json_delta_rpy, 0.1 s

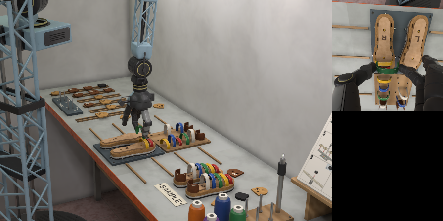R 268 -408 112, 0 0 -100, 42 91 0, 56, tips 0 -41 175, 30 98 176, 0 38 177, -30 107 171. Base. Camera -1354 -1748 1020, 75 56 -36, 60 -80 1

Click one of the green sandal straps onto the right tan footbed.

{"arm": {"position": {"x": -2.7, "y": -1.4, "z": -9.0}, "grip": 0.27}}
